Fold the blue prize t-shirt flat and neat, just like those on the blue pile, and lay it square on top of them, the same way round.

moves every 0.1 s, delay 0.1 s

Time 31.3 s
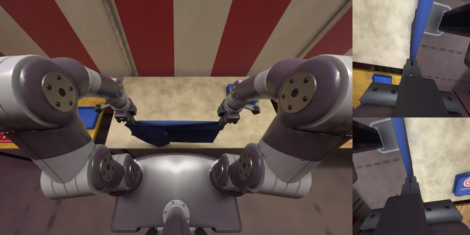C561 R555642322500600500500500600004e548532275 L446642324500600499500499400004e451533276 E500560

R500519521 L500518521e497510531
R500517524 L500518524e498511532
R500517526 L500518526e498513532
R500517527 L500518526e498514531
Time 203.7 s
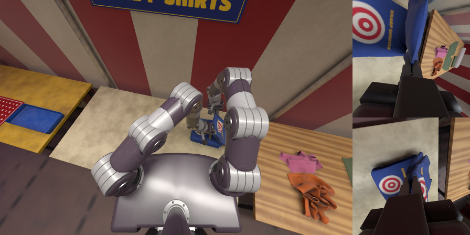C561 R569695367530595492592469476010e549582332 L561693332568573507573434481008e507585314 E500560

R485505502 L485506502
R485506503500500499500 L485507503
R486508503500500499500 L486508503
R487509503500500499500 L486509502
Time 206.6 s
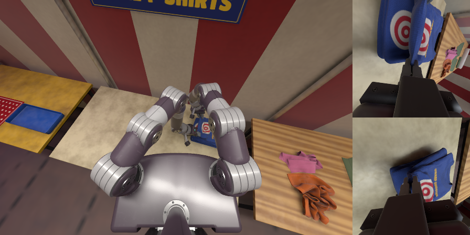C561 R547715371538592490589461476010e533606336 L539714337568573507573434481008e496602327 E500560

R493507499 L493507499
R494507500500500499500 L493507499
R494507499500500499500 L494507499
R494507500500500499500 L495507500
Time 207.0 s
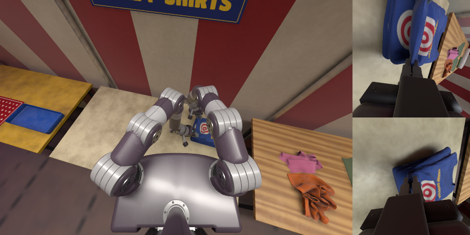C561 R545719372539592490589460476010e531610336 L537717337568573507573434481008e495606328 E500560

R495507500500500499500 L495507500
R495506500500500499500 L495506499
R496505499 L495505499
R497504499 L496504500
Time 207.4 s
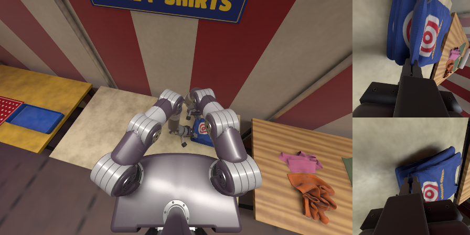C561 R543722372540591489588459477010e529614336 L535720337568573507573434481008e493609329 E500560

R497503500500500499500 L497503499
L498501499
L499500499
hold
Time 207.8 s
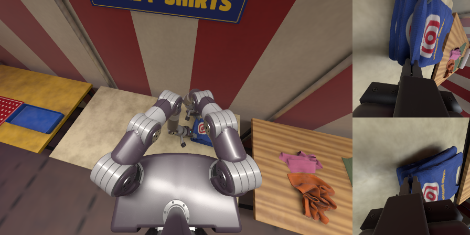C561 R542723372541591489587458477011e528617336 L534722337568573507573434481008e492611330 E500560

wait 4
R498500499 L498499499
R497500500 L496500500
R496500500 L495500500
R495500500500500500510 L496500500500500501507
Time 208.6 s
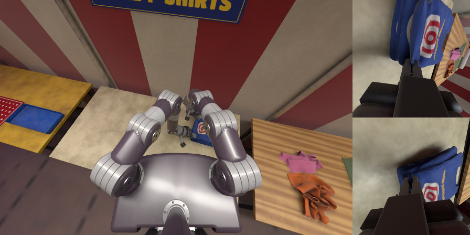C561 R541723372541591489587458477011e528617336 L533722337568573507573434481008e492611330 E500560

R496500500500500500504 L497499500
R497500500500500501505 L497499500500500500507
R497499499 L497499500
R497499500500500500508 L496500500500500500507
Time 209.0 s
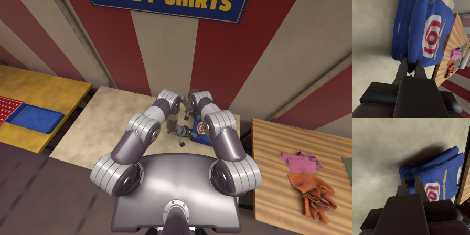C561 R540724373541591489588458477021e527618336 L532722338568573507573435481022e491611330 E500560

R496499500 L496499500
R496499500501500500514 L496499500501500500506
R496499500 L496499500
R497499500500500500500
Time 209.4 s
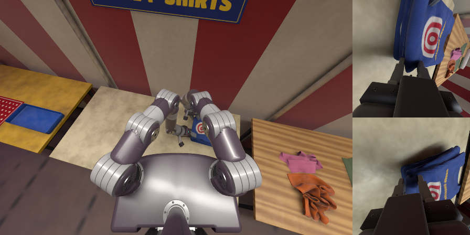C561 R539724373541591490588458477035e527618336 L531722338567573508573435481035e490611331 E500560

L498499499
R499499499
hold
hold
R498499499 L498500500
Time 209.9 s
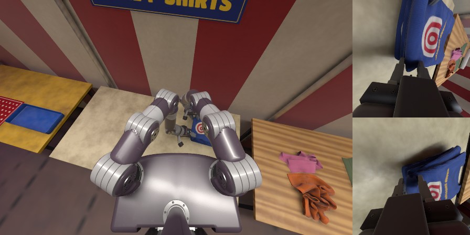C561 R538724373541591489588458477035e526619335 L530722338567573508573435481035e489611331 E500560

R495498500501500501500 L495501500
R494498501501500502500 L494502501
R494499500501500502503 L494502501500500500503
R494499500500500502500 L494501500
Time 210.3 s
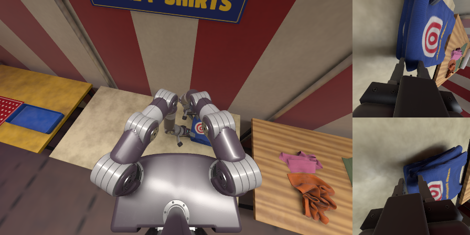C561 R537724374540591490588459476035e526618335 L529723338567573508573435481035e488611332 E500560

R494498500500500502500 L494501500
R494498501501500502500 L494501500
R494499500501500502500 L494500501500500500504
R494499500 L494499501
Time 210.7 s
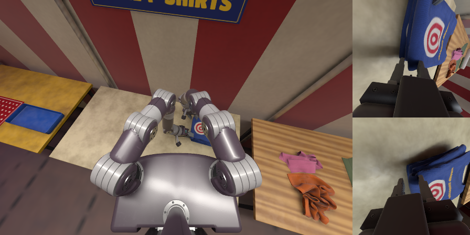C561 R534723374537592490589462476038e525618335 L526724339567573508573435481038e486612333 E500560

R494498501500500502500 L495499501
R494498501 L495499500
R495498501501500502503 L494499500
R495499500501500502500 L494499500
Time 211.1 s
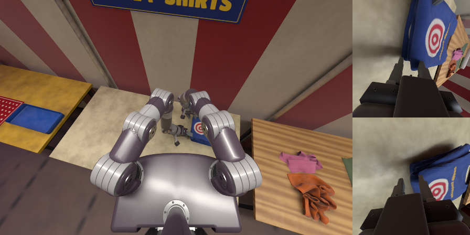C561 R532723375535593491590464476038e525618335 L524724340567573507573435481039e484612334 E500560

R494499500501500502500 L494500501500500500503
R494499500500500502500 L494500501
R495498501 L495499501
R497499500500500501500 L497499500
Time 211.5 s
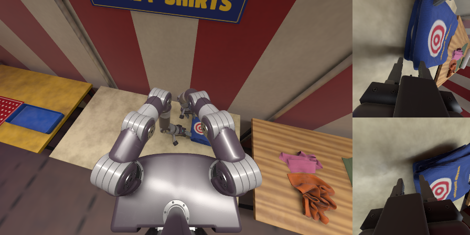C561 R529723375532594491591467476041e524617335 L521724341567573507573435481042e481612335 E500560

L499499499
hold
hold
hold
hold
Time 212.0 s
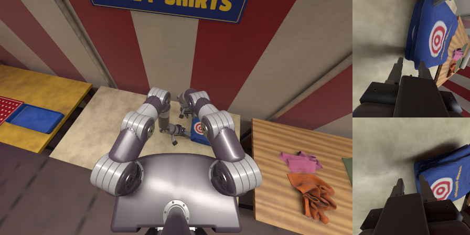C561 R528723376531595491591467476041e524618335 L521724341567573507573435481042e481612335 E500560

R500493499501500500500 L498496499
R500488499501500501503 L497492499
R499483499 L496489499
R500482498500500502500 L496489498500500500503
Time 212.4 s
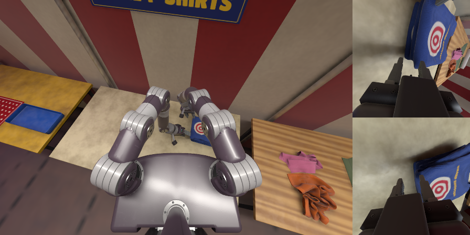C561 R528720376531595492592468476044e524615335 L520722341567573508573435481042e480611335 E500560

R501480499 L496488499
R502480498500500502500 L495487499
R502478497501500502500 L494486500
R504477496501500503503 L493486499
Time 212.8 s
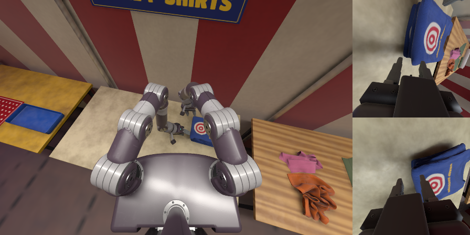C561 R529712375528596493593471475044e525606335 L518717341567574508573435481045e479606336 E500560

R507476493501500504500 L491486499
R509476490501500504503 L489487498500500500503
R512475487501500504500 L488487498
R514475485500500504500 L487487497
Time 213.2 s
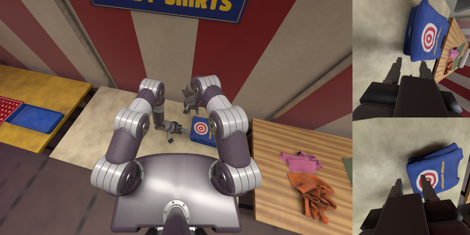C561 R532703373523597495594477475048e528594334 L514711340567574508573435481048e475601336 E500560

R516475484500500504500 L485487497
R516477482501501504500 L484487496500501500503
R516479481501501504500 L483487496
R516480481501500504504 L482488496500500501500
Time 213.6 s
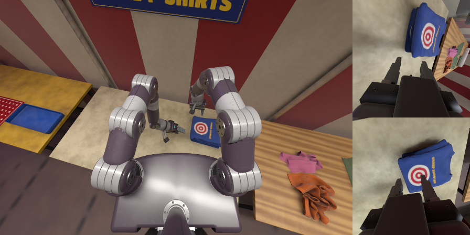C561 R538693366516599497595483474048e535580329 L507706340567574507573435480051e469595337 E500560

R515482480500500504500 L481488496
R515483480500500504500 L482489495
R514484479500500503500 L482489495
R514485478501500503500 L483490495500500501503
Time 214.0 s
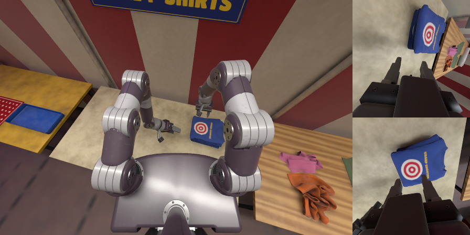C561 R545686358510599498596490474052e541570324 L500701338567574508574435481051e462590337 E500560

R513486477500500503500 L483490494
R513487477500500503503 L484491494
R513488476500500502500 L484492494
R512489476500500502500 L484492495500500501500
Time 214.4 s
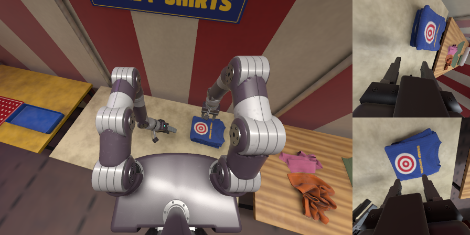C561 R549681351506600499596494474055e546562318 L493698337566575508575436481054e455586337 E500560

R511490477500500502500 L485492494
R511491477501500502503 L486493494501501501504
R511493477500500502500 L487494494
R510494478 L487495494500500501500
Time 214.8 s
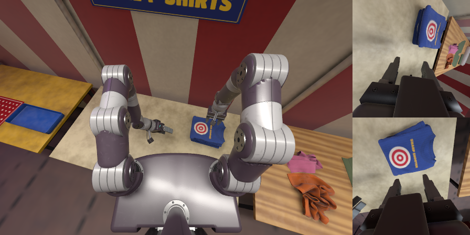C561 R555676340502600500597498474058e551556311 L486695334565575508575437480058e448583335 E500560

R509495480500500501500 L488496495
R508496482 L489496496500500501500
R507497484500500501500 L491496495
R506498486500500501503 L493497496500500501503
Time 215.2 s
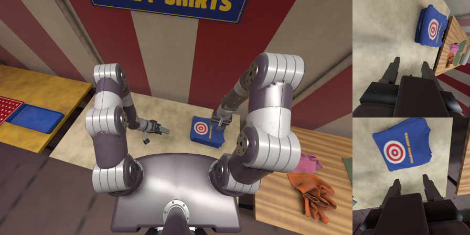C561 R559675332501600500597499474058e554553306 L481693333564576508576438480058e443581334 E500560

R504498491 L496498497
hold
hold
hold
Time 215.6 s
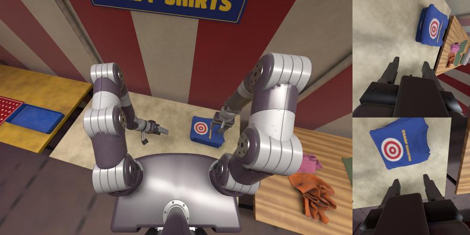C561 R560674330500600500597500474061e555552304 L480693332564577508576439480061e441580334 E500560

hold
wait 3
R500500499
hold
hold
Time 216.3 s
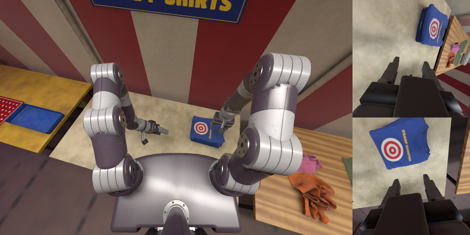C561 R560674330500600500597500474061e555552304 L480693332564577508576439480061e441580334 E500560

R501499499
hold
hold
hold
hold
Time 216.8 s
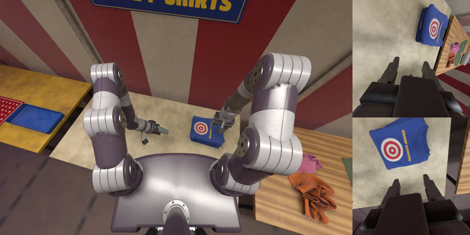C561 R560674330500600500597500474061e555552304 L480693332564577508576439480061e441580334 E500560

hold
hold
hold
hold
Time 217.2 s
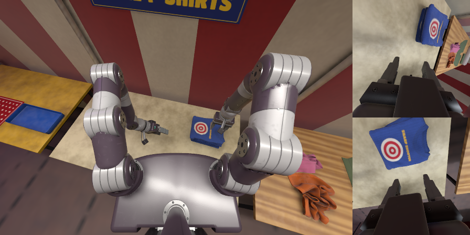C561 R560674330500600500597500474061e555552304 L480693332564577508576439480061e441580333 E500560

hold
hold
hold
hold
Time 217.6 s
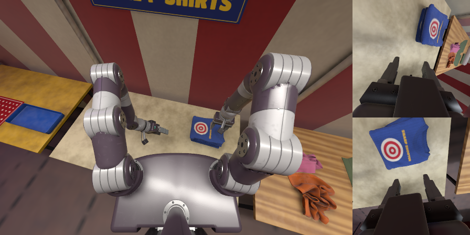C561 R560674330500600500597500474061e555552304 L480693332564577508576439480061e441580333 E500560

done
